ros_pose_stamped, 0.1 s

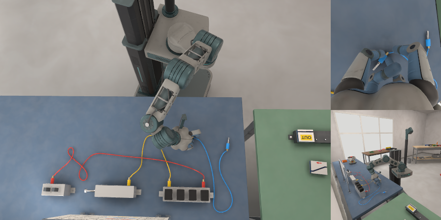R 265 -459 20, 35 31 -89, 67 -74 0, 7, tips 0 -17 159, 37 0 158, 0 9 159, 24 0 99. Base. Camera 307 -721 1292, -15 27 -95, 94 35 -5
pose: {position: {x: 0.2652, y: -0.4585, z: 0.0200}, orientation: {x: -0.907, y: -0.347, z: -0.224, w: 0.084}}
gripper: {position: 0.0072}
thumb: {thumb_x: 0.0000, thumb_y: -0.0167, thumb_z: 0.1594}
index: {index_x: 0.0368, index_y: 0.0000, index_z: 0.1576}
middle: {middle_x: 0.0000, middle_y: 0.0095, middle_z: 0.1593}
ring: {ring_x: 0.0237, ring_y: 0.0000, ring_z: 0.0986}
base: {forward: 0.0000, left: 0.0000, turn_left: 0.000}

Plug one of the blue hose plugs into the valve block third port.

pose: {position: {x: 0.2599, y: -0.4585, z: 0.0168}, orientation: {x: -0.897, y: -0.374, z: -0.215, w: 0.092}}
gripper: {position: 0.0000}
thumb: {thumb_x: 0.0000, thumb_y: -0.0152, thumb_z: 0.1589}
index: {index_x: 0.0369, index_y: 0.0000, index_z: 0.1575}
middle: {middle_x: 0.0010, middle_y: 0.0020, middle_z: 0.1558}
ring: {ring_x: 0.0237, ring_y: 0.0000, ring_z: 0.0994}
